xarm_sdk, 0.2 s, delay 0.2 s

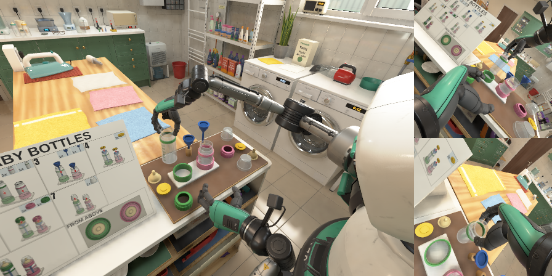R 623 -120 1027, 0 1 -100, 93 36 1, 40, tips 16 18 124, 24 73 126, 7 73 125, -10 40 61, -21 40 55. L 365 -85 958, 60 -73 -34, -77 -63 0, 70, tips 15 -4 125, 24 -89 126, 6 -90 126, -10 -40 66, -21 -39 60. Base. Camera 198 234 1420, 46 -64 -61, -78 -62 6
right.set_servo_cartesian([622.8, -120.4, 1026.8, 179.6, -0.5, 111.3])
right.set_gripper_position(356)
right.move_thumb(15.6, 17.9, 124.4)
right.move_index(23.9, 73.2, 125.6)
right.move_middle(6.6, 72.9, 125.3)
right.move_ring(-9.7, 40.3, 61.2)
right.move_little(-20.7, 39.6, 54.9)
left.set_servo_cartesian([365.1, -85.0, 957.6, -179.4, -70.3, -51.4])
left.set_gripper_position(622)
left.move_thumb(15.2, -4.2, 124.7)
left.move_index(23.7, -89.2, 125.6)
left.move_middle(5.8, -89.6, 125.8)
left.move_ring(-9.9, -40.4, 66.1)
left.move_little(-21.0, -39.5, 59.6)
base.move(0.0, 0.0, 0.0)

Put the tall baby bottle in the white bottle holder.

right.set_servo_cartesian([569.6, -108.9, 1069.4, 179.6, -0.5, 111.3])
right.set_gripper_position(225)
right.move_thumb(16.5, 34.5, 121.3)
right.move_index(22.7, 64.6, 123.5)
right.move_middle(6.4, 64.4, 123.2)
right.move_ring(-9.6, 41.2, 56.5)
right.move_little(-21.0, 40.4, 51.9)
left.set_servo_cartesian([364.8, -85.0, 957.7, -179.4, -70.3, -51.4])
left.set_gripper_position(625)
left.move_thumb(15.3, -3.9, 124.7)
left.move_index(23.8, -89.0, 125.6)
left.move_middle(5.8, -89.8, 125.8)
left.move_ring(-10.2, -40.4, 66.3)
left.move_little(-20.6, -39.5, 59.6)
base.move(0.1, -0.2, 0.0)
